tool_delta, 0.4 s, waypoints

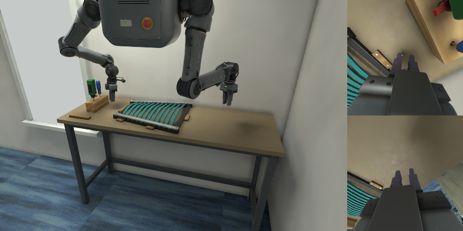R 326 489 1230, 0 100 0, 59 0 -81, 23. L -445 567 1486, -11 99 0, -49 -5 87, 21. Base. Camera 641, 0 42 91, 100 0 0

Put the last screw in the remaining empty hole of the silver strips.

R500500500500500500500 L507493504506505500500 B500500500
